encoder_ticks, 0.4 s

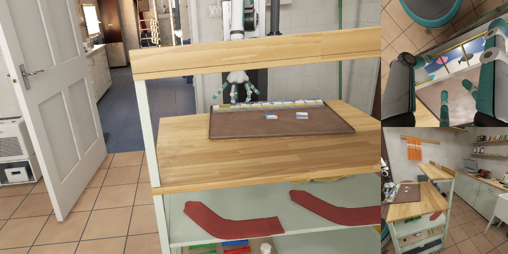R joints 13 33 126 0 21 -22, 456 -92 57, 0 0 -100, 99 16 0, 84, tips 0 -50 147, 110 -36 132, 29 41 147, -29 40 147, -112 -37 130. Torso joints 733. Base. Camera 1837 -216 496, -92 -8 -38, -5 99 -9
2198,2427,3482,2049,2283,1795,84,0,-50,147,110,-36,132,29,41,147,-29,40,147,-112,-37,130,733,0,0,2048

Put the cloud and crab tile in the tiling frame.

2101,2447,3436,2048,2308,1501,86,0,-51,147,112,-37,129,30,41,147,-30,41,147,-112,-36,130,733,0,0,2048
